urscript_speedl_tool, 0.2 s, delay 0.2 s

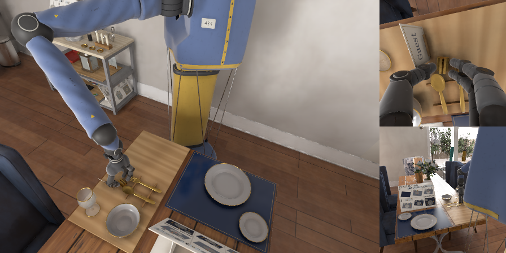R -248 952 546, -1 100 0, 60 0 80, 29, tips 0 -26 176, 15 25 178, -15 25 178. Camera 1758, 7 70 71, 100 -10 0

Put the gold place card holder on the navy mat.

speedl(in_tool([-0.001, 0.002, -0.001, 0.00, 0.00, 0.00]), a=5)
rq_move(205)
set_thumb([0.000, 0.000, 0.000])
set_index([0.000, 0.000, 0.000])
set_middle([0.000, 0.000, 0.000])
